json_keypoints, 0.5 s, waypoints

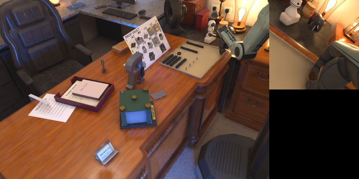R 296 -584 23, 0 0 -100, -27 -96 1, 11, tips 19 36 149, 21 78 150, 8 53 81, -13 49 72. Base. Camera 243 1076 983, 36 -67 -65, -91 -41 -8
{"arm": {"points": [296.4, -583.2, 143.5, 300.2, -569.0, 23.4, 291.8, -598.5, 23.6], "thumb": [19.5, 35.5, 148.9], "index": [20.6, 77.9, 150.4], "middle": [8.2, 52.7, 80.5], "ring": [-13.4, 48.8, 72.4]}, "base": [0.0, 0.0, 0.000]}

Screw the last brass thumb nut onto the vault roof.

{"arm": {"points": [313.1, -575.2, 144.1, 315.3, -565.9, 24.1, 309.8, -585.2, 24.2], "thumb": [20.5, 41.6, 146.8], "index": [21.6, 72.0, 148.3], "middle": [8.2, 53.7, 77.5], "ring": [-13.4, 49.6, 70.2]}, "base": [0.1, 0.0, 0.000]}
